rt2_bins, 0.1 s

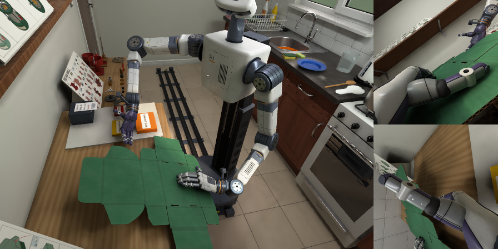R 557 -88 955, 6 100 3, 78 -3 -63, 67, tips 123 19 41, 21 106 124, 6 96 127, -12 100 122, -29 104 102. L 491 211 827, 72 -53 -45, -31 33 -89, 66, tips 117 -17 63, 21 -100 125, 3 -97 125, -12 -100 122, -29 -103 103. Base. Camera 886 635 1654, -52 -57 -64, -77 64 5

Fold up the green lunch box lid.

0 130 130 128 131 133 124 79 128 128 128 128 128 128 128 128 128 128 128 128 128 128 128 128 128 128 128 128 128 81 128 128 128 128 128 128 128 128 128 128 128 128 128 128 128 128 128 128
